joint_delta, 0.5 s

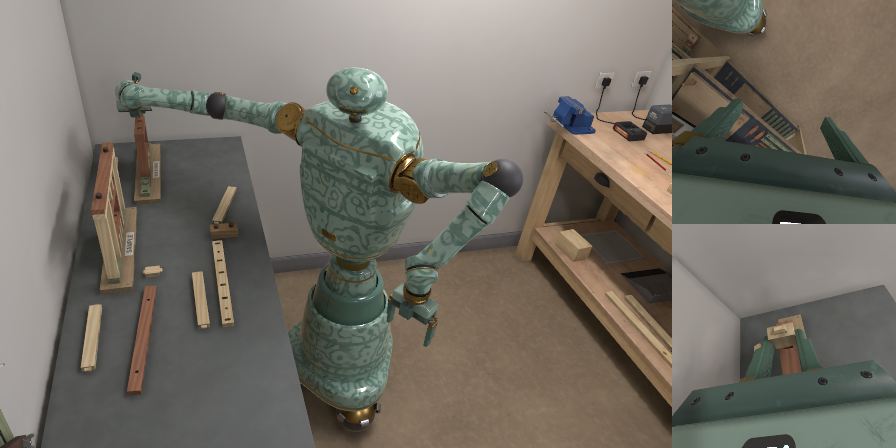R joints 48 80 -20 61 70 -134 -45, 278 -827 1099, -45 -63 -64, -82 58 0, 31. L joints -11 127 -21 129 108 -42 45, 310 422 927, 0 0 -100, 1 100 0, 110. Torso joints 324. Base. Camera 1257 882 2021, -63 -49 -60, -65 76 7

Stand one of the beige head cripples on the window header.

R460511497507518534507469 B500500500
